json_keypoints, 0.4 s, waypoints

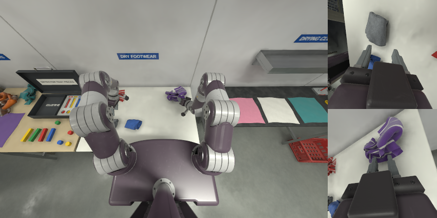R 542 -146 924, 75 30 -59, 3 -91 -42, 30. L 405 374 969, -36 23 -90, 92 -4 -38, 60. Base. Head 0 60. Camera 10 0 1690, 50 0 -87, 0 -100 0
{"right": {"points": [452.0, -182.3, 995.3, 541.0, -123.7, 934.8, 542.6, -169.0, 913.8]}, "left": {"points": [448.3, 346.1, 1077.7, 441.8, 372.2, 954.1, 367.5, 375.2, 984.8]}, "base": [0.0, 0.0, 0.000], "head": [0.000, 1.048]}

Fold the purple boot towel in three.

{"right": {"points": [452.5, -169.4, 987.4, 549.0, -118.4, 931.7, 543.4, -160.6, 905.6]}, "left": {"points": [448.2, 346.2, 1077.7, 441.7, 372.4, 954.1, 367.4, 375.3, 984.7]}, "base": [0.1, -0.2, 0.000]}
